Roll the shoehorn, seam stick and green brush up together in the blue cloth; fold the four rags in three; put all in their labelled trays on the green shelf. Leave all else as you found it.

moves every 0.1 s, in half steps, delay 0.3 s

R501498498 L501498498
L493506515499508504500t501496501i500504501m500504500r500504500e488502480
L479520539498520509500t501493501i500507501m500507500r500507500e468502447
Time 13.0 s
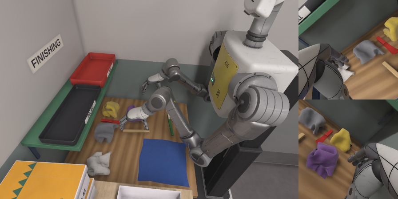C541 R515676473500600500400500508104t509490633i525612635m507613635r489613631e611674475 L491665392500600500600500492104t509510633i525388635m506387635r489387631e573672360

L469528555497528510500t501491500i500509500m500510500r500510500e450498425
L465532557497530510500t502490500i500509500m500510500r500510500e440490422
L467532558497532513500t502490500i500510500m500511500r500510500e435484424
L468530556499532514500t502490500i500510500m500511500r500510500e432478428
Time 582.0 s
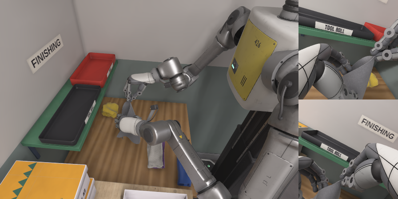C541 R485623396461591484408462507000t517545635i526554636m506551635r489551631e566636465 L485643386499561579600500501045t514480634i525418635m506419636r489418632e571633284

Rt502520492
Rt502520492
Rt502521492
Rt502521492
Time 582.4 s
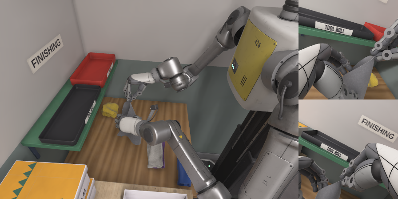C541 R485623396461591484408462507000t517545635i526554636m506551635r489551631e566636465 L485643386499561579600500501045t514480634i525418635m506419636r489418632e571633284

Rt502520492
Rt502520492
Rt502521492
Rt502521492
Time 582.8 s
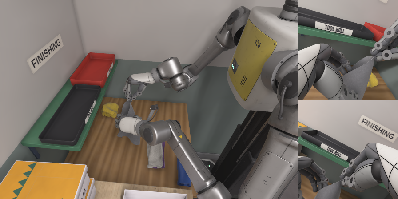C541 R485623396461591484408462507000t517545635i526554636m506551635r489551631e566636465 L485643386499561579600500501045t514480634i525418635m506419636r489418632e571633284

Rt502520492
Rt502520492
Rt502521492
Rt502521492
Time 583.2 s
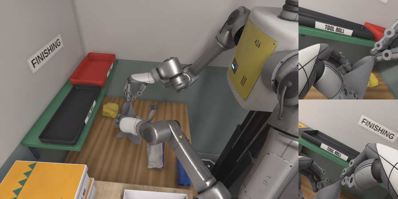C541 R485623396461591484408462507000t517545635i526554636m506551635r489551631e566636465 L485643386499561579600500501045t514480634i525418635m506419636r489418632e571633284

Rt502520492
Rt502520492
Rt502521492
Rt502521492
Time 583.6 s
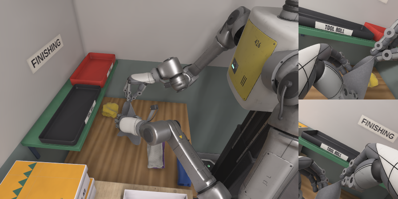C541 R485623396461591484408462507000t517545635i526554636m506551635r489551631e566636465 L485643386499561579600500501045t514480634i525418635m506419636r489418632e571633284

Rt502520492
Rt502520492
Rt502521492
Rt502521492
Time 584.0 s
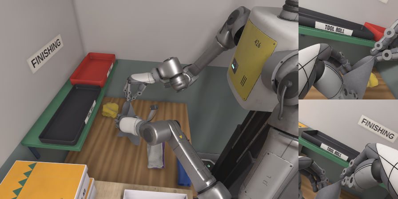C541 R485623396461591484408462507000t517545635i526554636m506551635r489551631e566636465 L485643386499561579600500501045t514480634i525418635m506419636r489418632e571633284

Rt502520492
Rt502520492
Rt502521492
Rt502521492
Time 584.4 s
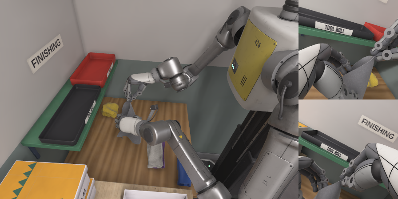C541 R485623396461591484408462507000t517545635i526554636m506551635r489551631e566636465 L485643386499561579600500501045t514480634i525418635m506419636r489418632e571633284

Rt502520492
Rt502520492
Rt502521492
Rt502521492
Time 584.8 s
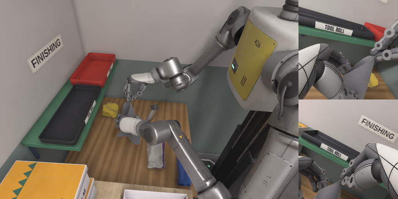C541 R485623396461591484408462507000t517545635i526554636m506551635r489551631e566636465 L485643386499561579600500501045t514480634i525418635m506419636r489418632e571633284

Rt502520492
Rt502520492
Rt502521492
Rt502521492
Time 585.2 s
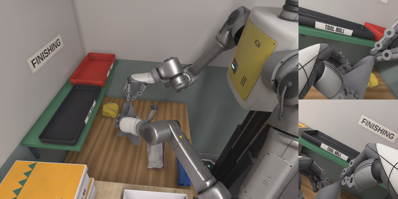C541 R485623396461591484408462507000t517545635i526554636m506551635r489551631e566636465 L485643386499561579600500501045t514480634i525418635m506419636r489418632e571633284

Rt502520492
Rt502520492
Rt502521492
Rt502521492
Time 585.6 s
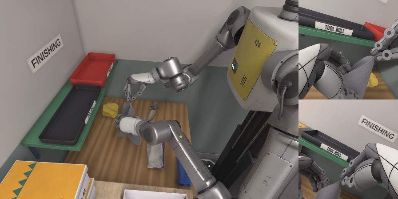C541 R485623396461591484408462507000t517545635i526554636m506551635r489551631e566636465 L485643386499561579600500501045t514480634i525418635m506419636r489418632e571633284

Rt502520492
Rt502520492
Rt502521492
Rt502521492
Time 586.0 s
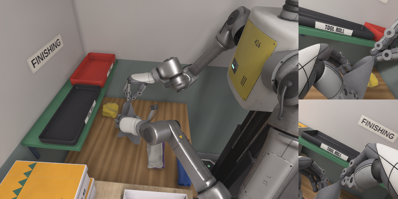C541 R485623396461591484408462507000t517545635i526554636m506551635r489551631e566636465 L485643386499561579600500501045t514480634i525418635m506419636r489418632e571633284

Rt502520492
Rt502520492
Rt502521492
Rt502521492
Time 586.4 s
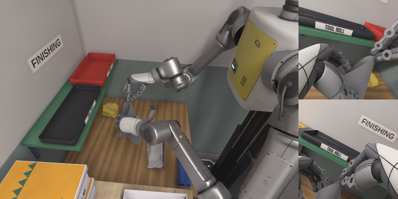C541 R485623396461591484408462507000t517545635i526554636m506551635r489551631e566636465 L485643386499561579600500501045t514480634i525418635m506419636r489418632e571633284

Rt502520492
Rt502520492
Rt502521492
Rt502521492
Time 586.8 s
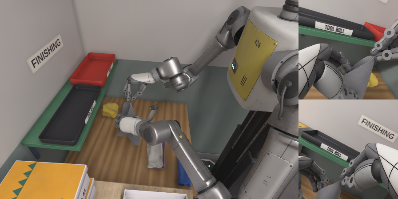C541 R485623396461591484408462507000t517545635i526554636m506551635r489551631e566636465 L485643386499561579600500501045t514480634i525418635m506419636r489418632e571633284

Rt502520492
Rt502520492
Rt502521492
Rt502521492
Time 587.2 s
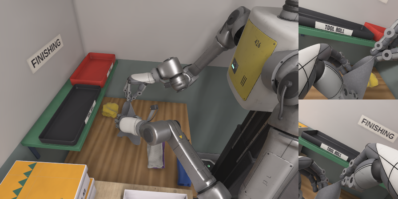C541 R485623396461591484408462507000t517545635i526554636m506551635r489551631e566636465 L485643386499561579600500501045t514480634i525418635m506419636r489418632e571633284

Rt502520492
Rt502520492
Rt502521492
Rt502521492 L503492502505500504500
Rt502520492 L505482507511500509500
Rt502520492 L507478508514500511500
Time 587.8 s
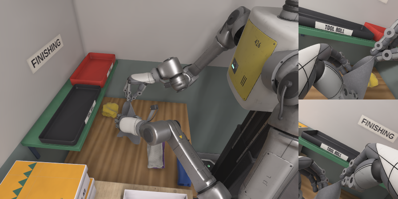C541 R485623396461591484408462507000t517545635i526554636m506551635r489551631e566636465 L485643386499561579600500501045t514480634i525418635m506419636r489418632e571633284

Rt502521492 L505478509516500512500
Rt502521492 L505484509516502512500
Rt502520492 L507490511516502512500
Rt502520492 L509496512513500510500
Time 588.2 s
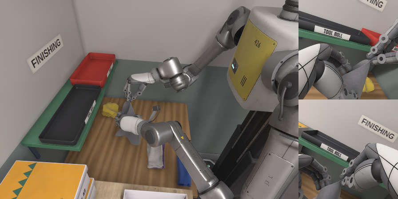C541 R485623396461591484408462507000t517545635i526554636m506551635r489551631e566636465 L486639387496555583600506501045t514480634i525418635m506419636r489418632e574634285

Rt502521492 L511500511
Rt502521492 L514498514
Rt502520492 L516500515
Rt502520492 L517502514
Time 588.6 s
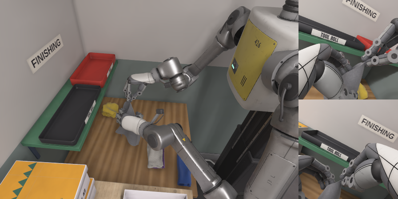C541 R485623396461591484408462507000t517545635i526554636m506551635r489551631e566636465 L487638389493547588599513501045t514480634i525418635m506419636r489418632e579637287

Rt502521492 L518502509
Rt502521492 L518506504e507500498
Rt502520492 L516512500
Rt502520492 L514520496
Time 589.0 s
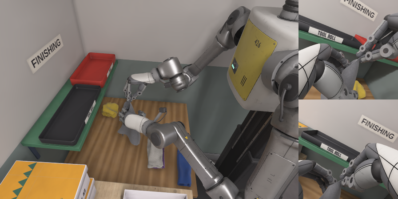C541 R485623396461591484408462507000t517545635i526554636m506551635r489551631e566636465 L489638392493546588599514501045t514480634i525418635m506419636r489418632e582639290

Rt502521492 L514524496
Rt502521492 L511522496
Rt502520492 L510518497
Rt502520492 L507510498
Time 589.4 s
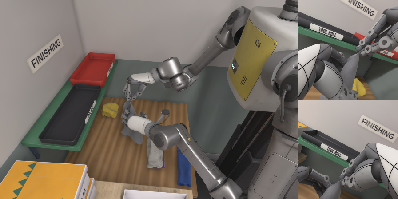C541 R485623396461591484408462507000t517545635i526554636m506551635r489551631e566636465 L492641391492546588599514501045t514480634i525418635m506419636r489418632e585639290

Rt502521492
Rt502521492
Rt502520492 L502500501
Rt502520492
